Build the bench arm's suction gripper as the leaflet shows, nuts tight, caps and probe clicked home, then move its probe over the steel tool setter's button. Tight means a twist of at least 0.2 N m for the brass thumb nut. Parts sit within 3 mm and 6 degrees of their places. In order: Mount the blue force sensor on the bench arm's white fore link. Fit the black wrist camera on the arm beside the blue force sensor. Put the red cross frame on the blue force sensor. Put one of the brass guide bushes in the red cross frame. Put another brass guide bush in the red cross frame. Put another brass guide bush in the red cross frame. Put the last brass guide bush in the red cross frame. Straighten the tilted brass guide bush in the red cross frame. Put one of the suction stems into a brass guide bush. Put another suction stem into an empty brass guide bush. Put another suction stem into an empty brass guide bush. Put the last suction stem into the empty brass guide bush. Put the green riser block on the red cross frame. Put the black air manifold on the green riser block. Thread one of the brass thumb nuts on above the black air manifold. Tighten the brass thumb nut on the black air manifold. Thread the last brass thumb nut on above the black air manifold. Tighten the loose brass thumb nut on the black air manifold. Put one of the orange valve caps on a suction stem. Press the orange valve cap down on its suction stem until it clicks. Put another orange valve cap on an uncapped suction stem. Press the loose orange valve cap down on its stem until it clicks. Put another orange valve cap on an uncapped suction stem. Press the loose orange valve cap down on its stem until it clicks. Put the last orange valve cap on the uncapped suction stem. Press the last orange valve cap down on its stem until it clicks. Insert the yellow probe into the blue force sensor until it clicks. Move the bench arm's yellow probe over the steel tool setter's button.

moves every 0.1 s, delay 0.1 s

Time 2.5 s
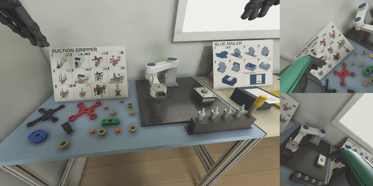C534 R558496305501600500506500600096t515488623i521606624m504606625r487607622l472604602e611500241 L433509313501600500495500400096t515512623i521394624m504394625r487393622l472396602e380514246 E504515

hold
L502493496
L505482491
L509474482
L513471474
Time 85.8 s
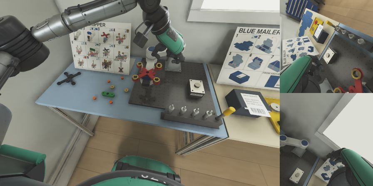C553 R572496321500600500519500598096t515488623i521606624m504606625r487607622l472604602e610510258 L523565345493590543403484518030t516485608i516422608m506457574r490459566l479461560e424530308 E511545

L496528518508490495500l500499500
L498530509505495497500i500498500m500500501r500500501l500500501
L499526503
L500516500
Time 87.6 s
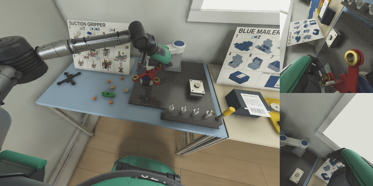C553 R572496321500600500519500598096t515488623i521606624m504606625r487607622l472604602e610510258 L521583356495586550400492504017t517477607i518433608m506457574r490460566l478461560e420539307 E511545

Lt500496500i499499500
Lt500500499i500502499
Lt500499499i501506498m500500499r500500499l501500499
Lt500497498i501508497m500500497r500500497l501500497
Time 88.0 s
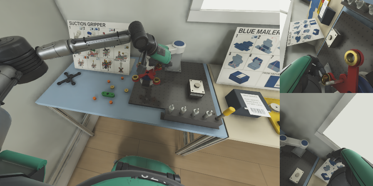C553 R572496321500600500519500598096t515488623i521606624m504606625r487607622l472604602e610510258 L520583356495586550400492504014t517474607i517433608m506457574r490460566l478461560e420539307 E511545

hold
Lt500495498i501507498m500500497r500500497l501500497
L499497499t500495498m500500497r500500497l501500497
L499495499m500500497r500500497
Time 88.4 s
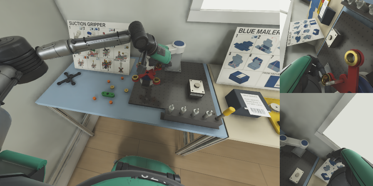C553 R572496321500600500519500598096t515488623i521606624m504606625r487607622l472604602e610510258 L521583355495586550400492504012t517473606i517435608m506456571r490460563l479461556e420538307 E511545

L499493499498500500500m500500497r500500497l500500498
L500492499495500500500m500500497r500500497l500500498
L500494501490500500500t500498499i501505497m500500497l500500498
L500497503486500501500t500501500i501504498m500500497r500499498l500499499
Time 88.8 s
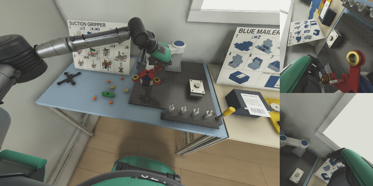C553 R572496321500600500519500598096t515488623i521606624m504606625r487607622l472604602e610510258 L520580355495589546400492504012t517472606i517435608m506456567r490460559l479461554e421537307 E511545

L501499503484500501500m500499499r499498500
L501499503483500501500t500500499l500499500
L500499503483500502500t500498499m500500501e517498505
L500498503485500501500t500498499m500500501l500500501
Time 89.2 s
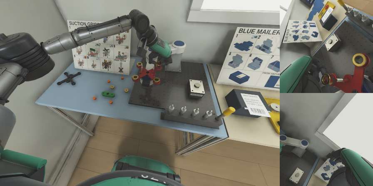C553 R572496321500600500519500598096t515488623i521606624m504606625r487607622l472604602e610510258 L520581355494597524401492506014t517474606i518435608m506456565r490459559l479460553e428537309 E511545

L500498502491500501500
L500499501
hold
hold
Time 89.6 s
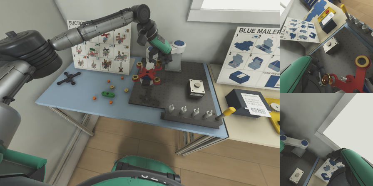C553 R572496321500600500519500598096t515488623i521606624m504606625r487607622l472604602e610510258 L520580356493599513401492508013t517474607i518435608m506456566r490458559l478460554e430537309 E511545

hold
L500501500500500496500
L500502500500500493500
L500504500500500494500
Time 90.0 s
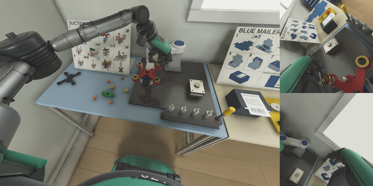C553 R572496321500600500519500598096t515488623i521606624m504606625r487607622l472604602e610510258 L521581356497599513400496508013t517474607i518435608m506456566r490458559l478460554e428539309 E511545

L500505500
L500506499
L500506499
L500505500
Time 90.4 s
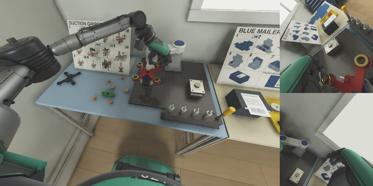C553 R572496321500600500519500598096t515488623i521606624m504606625r487607622l472604602e610510258 L521583356500599513400499508013t517474607i518435608m506456566r490458559l478460554e428540309 E511545

L500503500
hold
L500500499
hold
